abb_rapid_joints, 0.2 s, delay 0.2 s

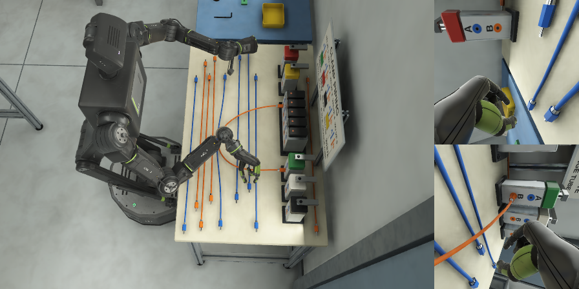R joints 29 12 -39 92 -35 -94 9, 541 -237 65, 4 -79 -61, 100 2 4, 13, tips 15 27 124, 15 67 126, 6 44 74, -10 40 66, -22 40 59. L joints 25 44 -32 96 -10 -78 14, 530 461 64, 1 79 -61, -100 -1 -3, 13, tips 15 -27 125, 15 -67 125, 7 -43 74, -10 -40 66, -21 -39 59. Torso joints 452. Base. Camera 449 -786 1607, -3 42 -91, 100 4 -1
T_ROB_R: MoveAbsJ [28.8,12.1,-39.0,92.3,-34.6,-93.7,9.4], vmax, fine, tool0;
T_ROB_R: g_MoveTo 13.0;
T_ROB_R: Set_thumb [15.2,27.2,124.1];
T_ROB_R: Set_index [15.1,66.6,125.7];
T_ROB_R: Set_middle [6.4,43.8,73.8];
T_ROB_R: Set_ring [-10.2,40.3,66.2];
T_ROB_R: Set_little [-21.7,39.6,59.0];
T_ROB_L: MoveAbsJ [24.7,44.3,-32.4,95.7,-10.4,-77.6,14.3], vmax, fine, tool0;
T_ROB_L: g_MoveTo 13.3;
T_ROB_L: Set_thumb [14.8,-26.7,124.8];
T_ROB_L: Set_index [15.3,-66.5,125.4];
T_ROB_L: Set_middle [6.6,-43.5,73.9];
T_ROB_L: Set_ring [-9.7,-40.2,65.9];
T_ROB_L: Set_little [-21.1,-38.8,59.4];
Set_torso [451.5];
Set_base [0.0,0.0,0.0];

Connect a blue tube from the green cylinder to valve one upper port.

T_ROB_R: MoveAbsJ [27.5,10.0,-40.4,88.7,-36.2,-91.5,12.8], vmax, fine, tool0;
T_ROB_R: g_MoveTo 5.0;
T_ROB_R: Set_thumb [15.2,32.8,124.3];
T_ROB_R: Set_index [15.1,60.6,125.7];
T_ROB_R: Set_middle [6.1,44.1,73.4];
T_ROB_R: Set_ring [-10.3,39.8,65.9];
T_ROB_R: Set_little [-21.0,39.7,58.6];
T_ROB_L: MoveAbsJ [24.2,41.4,-33.8,92.4,-13.6,-76.3,16.6], vmax, fine, tool0;
T_ROB_L: g_MoveTo 0.0;
T_ROB_L: Set_thumb [15.8,-34.6,123.6];
T_ROB_L: Set_index [16.3,-59.7,124.3];
T_ROB_L: Set_middle [5.6,-43.4,73.9];
T_ROB_L: Set_ring [-10.7,-40.2,65.9];
T_ROB_L: Set_little [-21.1,-39.8,59.4];
Set_base [-0.1,0.0,0.0];
